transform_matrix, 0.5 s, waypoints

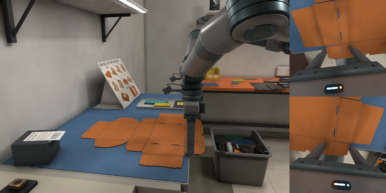R 545 -93 18, 0 1 -100, -1 -100 -1, 98. L 547 173 18, -1 -1 -100, -1 -100 1, 98. Base. Camera 562 947 374, 18 -96 -23, -98 -18 -2
right matrix: 1.000 -0.011 -0.001 0.545 -0.011 -1.000 0.010 -0.093 -0.001 -0.010 -1.000 0.018; gripper: 0.098
left matrix: 1.000 -0.006 -0.005 0.547 -0.006 -1.000 -0.015 0.173 -0.005 0.015 -1.000 0.018; gripper: 0.098
base: 0.000 0.000 0.000

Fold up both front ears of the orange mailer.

right matrix: 1.000 -0.003 0.000 0.544 -0.003 -0.996 0.094 -0.097 0.000 -0.094 -0.996 0.040; gripper: 0.092
left matrix: 1.000 -0.011 -0.004 0.546 -0.011 -0.995 -0.103 0.177 -0.003 0.103 -0.995 0.040; gripper: 0.093
base: 0.001 0.000 0.000
